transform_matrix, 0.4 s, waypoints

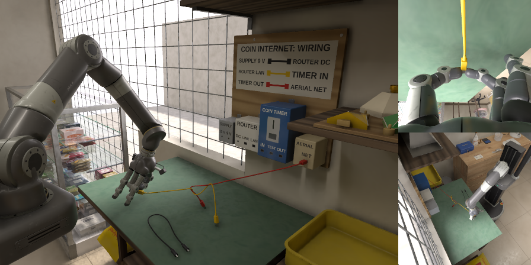R 548 139 818, -17 23 -96, -98 -14 14, 5, tips 0 -17 158, 30 95 177, 0 11 160, -30 103 174. Camera -170 -693 1384, 79 55 -27, 58 -82 0
matrix: 0.101 -0.980 -0.169 0.548 -0.962 -0.139 0.234 0.139 -0.253 0.139 -0.957 0.818; gripper: 0.005; thumb: 0.000 -0.017 0.158; index: 0.030 0.095 0.177; middle: 0.000 0.011 0.160; ring: -0.030 0.103 0.174

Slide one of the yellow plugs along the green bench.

matrix: 0.111 -0.978 -0.177 0.550 -0.961 -0.151 0.232 0.150 -0.253 0.144 -0.956 0.818; gripper: 0.000; thumb: 0.000 0.001 0.145; index: 0.030 0.094 0.177; middle: 0.000 -0.015 0.141; ring: -0.030 0.108 0.169
